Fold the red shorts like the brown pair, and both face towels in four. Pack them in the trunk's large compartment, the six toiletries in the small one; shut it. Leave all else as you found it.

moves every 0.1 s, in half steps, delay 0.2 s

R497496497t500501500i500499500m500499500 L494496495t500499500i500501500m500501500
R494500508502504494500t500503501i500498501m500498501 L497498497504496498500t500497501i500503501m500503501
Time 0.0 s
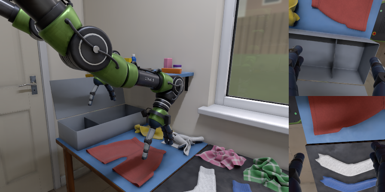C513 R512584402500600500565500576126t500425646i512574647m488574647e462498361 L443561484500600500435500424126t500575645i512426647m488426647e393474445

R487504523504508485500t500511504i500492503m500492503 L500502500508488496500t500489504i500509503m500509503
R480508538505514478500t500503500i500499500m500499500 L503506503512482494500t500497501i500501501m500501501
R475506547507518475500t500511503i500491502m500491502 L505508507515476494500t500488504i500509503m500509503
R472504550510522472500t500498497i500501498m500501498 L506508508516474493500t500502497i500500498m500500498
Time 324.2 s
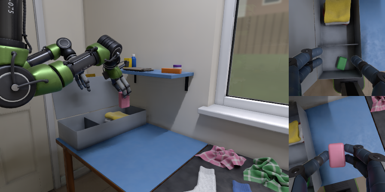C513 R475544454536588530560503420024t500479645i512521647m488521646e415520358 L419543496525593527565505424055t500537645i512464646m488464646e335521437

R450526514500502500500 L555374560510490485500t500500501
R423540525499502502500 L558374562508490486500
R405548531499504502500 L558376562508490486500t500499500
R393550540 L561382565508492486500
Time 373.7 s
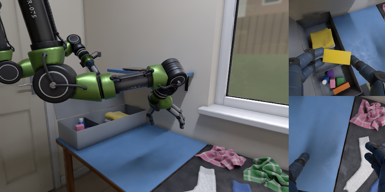C513 R522568422529590533590486459109t500436645i512563647m488563646e438520374 L437539499550584519534501406044t500530645i512469647m488469646e345521447

L450594429497532510500
L448590430497532510500
L453588437497532510500
L462588449498530509500
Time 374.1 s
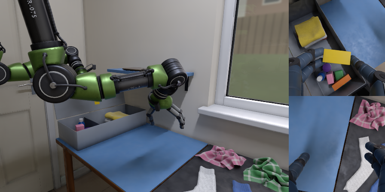C513 R522568422529590533590486459109t500436645i512563647m488563646e438520374 L431552489550586511520501402044t500530645i512469647m488469646e340521441

L472588465498526509500
L482588481499518507500
L492588491
L495584496
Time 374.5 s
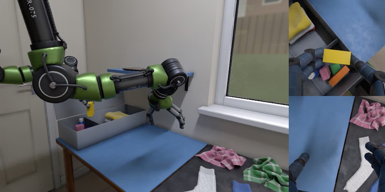C513 R522568422529590533590486459109t500436645i512563647m488563646e438520374 L425568481546589502503501400044t500530645i512469647m488469646e336521438

L497560497
L496534499
L497512500
hold
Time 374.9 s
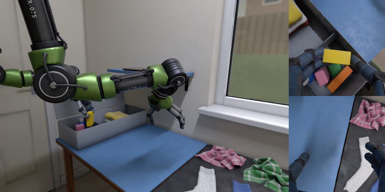C513 R522568422529590533590486459109t500436645i512563647m488563646e438520374 L425579480545589501501501400044t500530645i512469647m488469646e336521438

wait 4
R497498500
hold
hold
L498524499
L498548499
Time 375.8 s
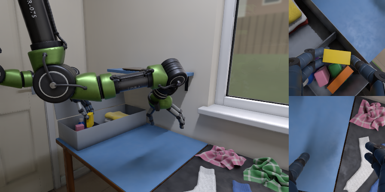C513 R522568422529590533590486459109t500436645i512563647m488563646e438520374 L425580480545589501501501400044t500530645i512469647m488469646e336521438

L498570499
L497578500501502498500
L497580500
L496576499
